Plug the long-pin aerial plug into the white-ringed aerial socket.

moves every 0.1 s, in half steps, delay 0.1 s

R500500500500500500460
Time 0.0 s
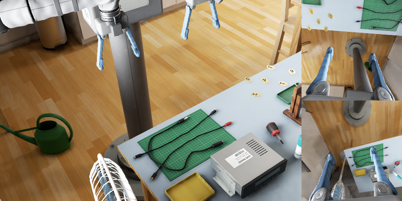C541 R455672507500600500590500544124e373613490 L529672544500600500411500455124e592623595

R510504499503506499460
R525512497508514498460
R545522495516524496500
R564532492522532495460
R573540491523538493460
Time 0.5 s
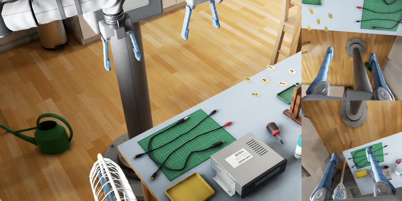C541 R459675506501600506593497536086e375614489 L529672544500600500411500455124e592623595

R578546491525540494460
R575550492525540494460
R573554491526540492460
R573556491524540491460
R571560492524542491500
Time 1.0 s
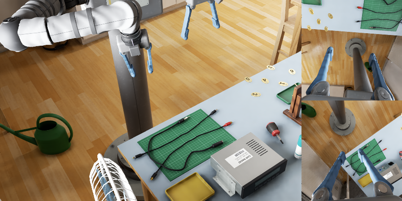C541 R473683505507598521599490510044e385625484 L529672544500600500411500455124e592623595

R568562492523542493500
R564564492524540491500
R561566493524540491500
R559570492524540491500
R556572492524542491500
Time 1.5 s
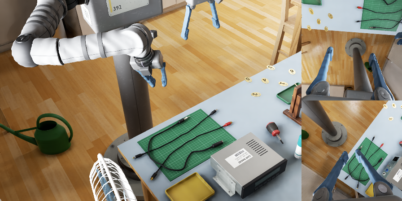C541 R489698503521591535596486476026e391640483 L529672544500600500411500455124e592623595

R554574493526542492500
R548576494525542494500
R546578493523540493500
R544580494523540493500
R538582495524540491500
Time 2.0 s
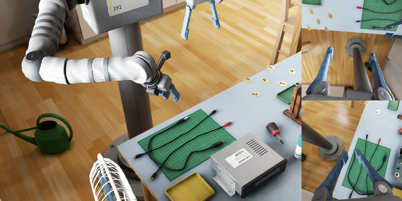C541 R499713502536583542584490447026e393656485 L529672544500600500411500455124e592623595

R532578494524542491500
R525572497524542491500
R518558497523538493500
R513544498519532495500
R507528497514524497500
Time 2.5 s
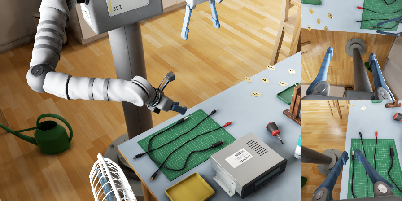C541 R506728501552573543566498425026e390671490 L529672544500600500411500455124e592623595

R504514498
hold
hold
hold
R499514502
R498530503
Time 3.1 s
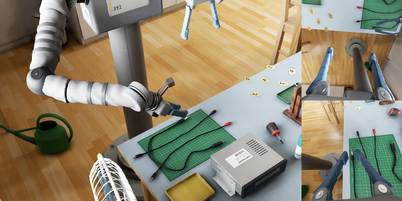C541 R506731501557571542559500420026e388675492 L529672544500600500411500455124e592623595

R500544504
R501548503
R500542500
R498534499498500499500
R500526500
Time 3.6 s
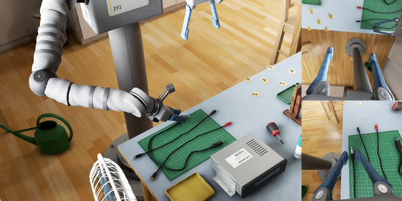C541 R506738501557571542560500420026e389679494 L529672544500600500411500455124e592623595

R500520500
R500512500
R500506500
hold
hold
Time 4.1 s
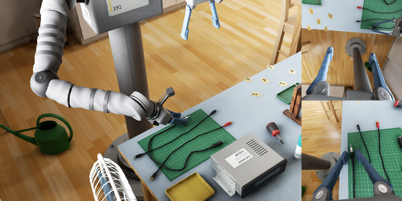C541 R506742501557571542560499420025e389680495 L529672544500600500411500455124e592623595

R500504500502500501475
hold
hold
hold
hold
hold
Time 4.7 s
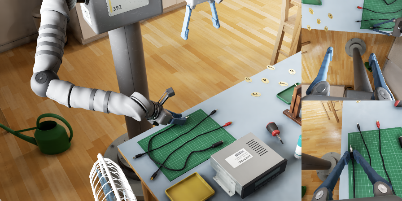C541 R506742501557570543560500420011e390680495 L529672544500600500411500455124e592623595

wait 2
Re501490494
Re504466482
Re509442470
Re512428465
Re516424465
Re522424469
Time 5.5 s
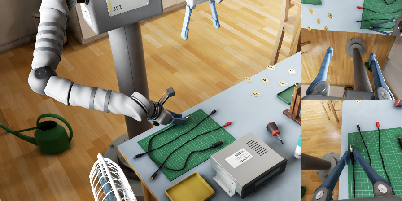C541 R506742501557570543560500420011e391673491 L529672544500600500411500455124e592623595

Re527424472
R498504499e529424476
Re534426479
Re536428482
Re539432486
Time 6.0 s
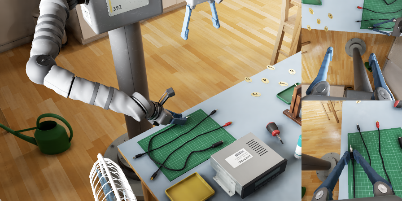C541 R506742501557570543560500420011e396658485 L529672544500600500411500455124e592623595

Re540436489
Re542440493
Re543442496
Re544446497
Re545448499
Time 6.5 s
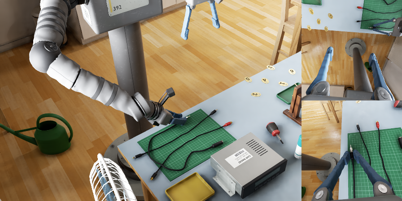C541 R506742501557570543560500420011e403645483 L529672544500600500411500455124e592623595

R498500499e539452501
R499490497499504502500
R500476496499512502500
R505464489498526499500
R507458481500538500500
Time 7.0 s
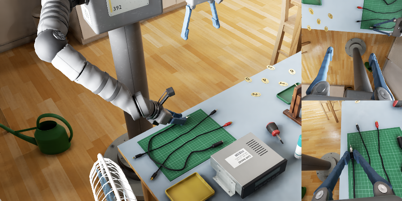C541 R506741501558571541558500418011e409636483 L529672543500600500411500455124e592623595

R511460471500546500500
R512464465500548500500
R516468458500548500500
R516476454500548500500
R518482452500548500500
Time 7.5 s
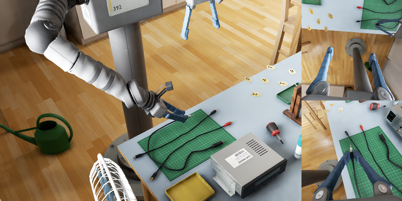C541 R508733495567571521530500405011e405628483 L529672544500600500411500455124e592623595

R519488450498548499500
R517492449498548499500
R517496449500548500500
R517498449500548500500e519504500
R518502448500550500500e523510500
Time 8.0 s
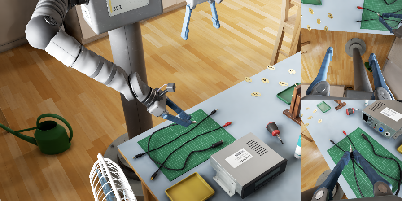C541 R512730485571571497497500400011e407625484 L529672544500600500411500455124e592623595

R518504448500550500500
R518506448498550499500
R519506450498548499500e528530501
R519508450498548499500e522546499
R518510452500548500500e514560499
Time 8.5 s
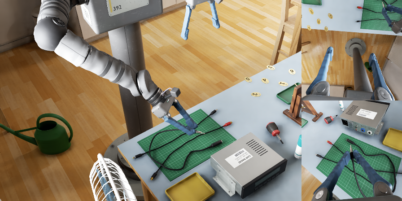C541 R516731474566570473462500407011e412628484 L529672544500600500411500455124e592623595

R518510452500550500500e518566502
R518512452500550500500e532558505
R516512454499550502500e546546509
R515512460499548502500e555534513
R513510471500546500500e559528515
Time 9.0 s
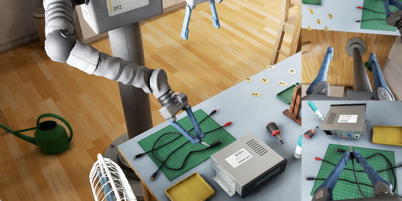C541 R520733463552571453432501426011e418639484 L529672544500600500411500455124e592623595

R508508479498540499500
R507504485498530499500
hold
hold
hold
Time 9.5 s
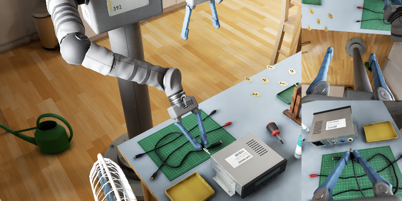C541 R522735459539571441416500445011e427644487 L529672544500600500411500455124e592623595

hold
hold
hold
hold
hold
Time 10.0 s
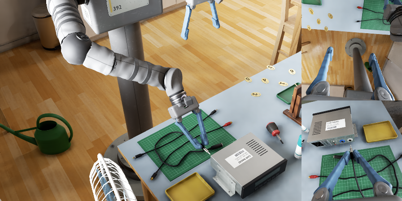C541 R522735459538570440415500447011e427644487 L529672544500600500411500455124e592623595

hold
hold
hold
hold
R507500488500502500500
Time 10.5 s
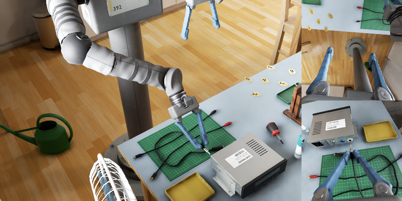C541 R522735459538570440415500447011e427644487 L529672544500600500411500455124e592623595

R515500479500504500500
R519500472
R519500472
R516500474
R513500480
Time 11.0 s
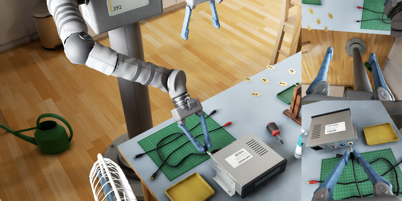C541 R524735455537570440415500448011e430644488 L529672544500600500411500455124e592623595

R509500485
R508500486
R507500488
R508500486
hold
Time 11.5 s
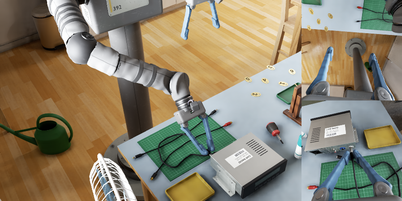C541 R527735452537571440415500448011e431645489 L529672544500600500411500455124e592623595

hold
hold
hold
R504500493
R507500488
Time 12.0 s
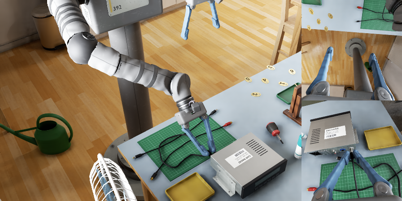C541 R527735451537571440415500448011e432645489 L529672544500600500411500455124e592623595

R509500485
R511498481
R512498477
R514498473
R514498473
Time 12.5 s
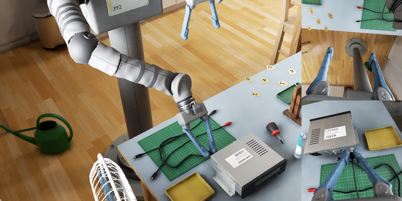C541 R528735450537571440415500448011e433645489 L529672544500600500411500455124e592623595

R511498478
R508498484497500501500
hold
R506498487
hold
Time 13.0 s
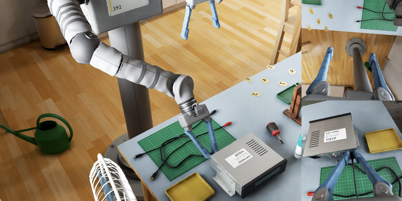C541 R529735448537571440415500448011e434645490 L529672544500600500411500455124e592623595

hold
hold
R502498492
R499498497
R499498502
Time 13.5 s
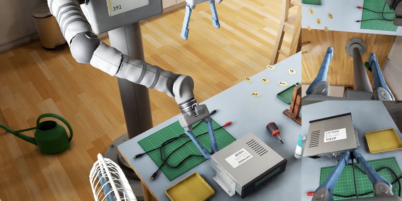C541 R529735448537571440415500448011e434645490 L529672544500600500411500455124e592623595

R498498503
hold
hold
hold
R500500500
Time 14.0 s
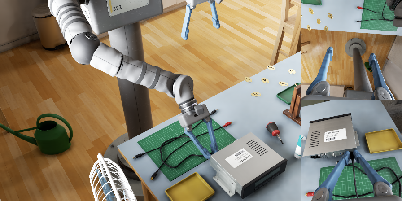C541 R529735448537571439415500448011e434646490 L529672543500600500411500455124e592623595

hold
hold
hold
R500500500500500500521
hold
hold
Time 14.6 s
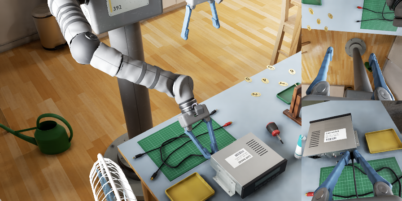C541 R529735448537571439415500448011e434646490 L529672544500600500411500455124e592623595

hold
hold
hold
R502496501
R501478503
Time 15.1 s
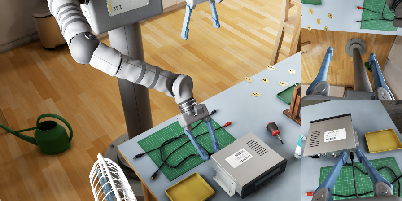C541 R529735448537571439415500448032e433645489 L529672544500600500411500455124e592623595

R495454509
R486430519
R477416533
R471414548
R467420555
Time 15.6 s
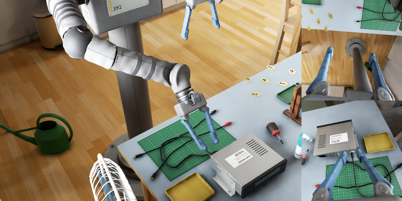C541 R527723452537570439415500448032e430639488 L529672544500600500411500455124e592623595

R467438555
R471456543
R483474527
hold
hold
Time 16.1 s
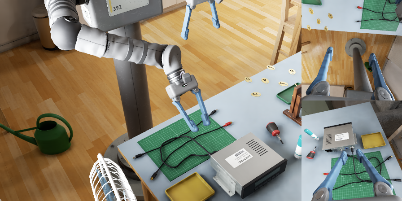C541 R521713460537570439415500448032e424629486 L529672544500600500411500455124e592623595

hold
hold
hold
hold
hold
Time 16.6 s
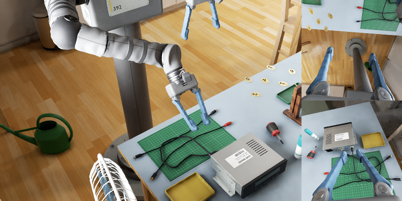C541 R521712461537571439415500448032e424628486 L529672544500600500411500455124e592623595

hold
hold
hold
hold
hold
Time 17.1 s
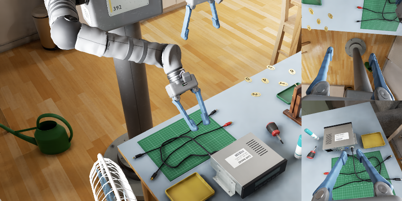C541 R521712461537571439415500448032e424628486 L529672544500600500411500455124e592623595

done
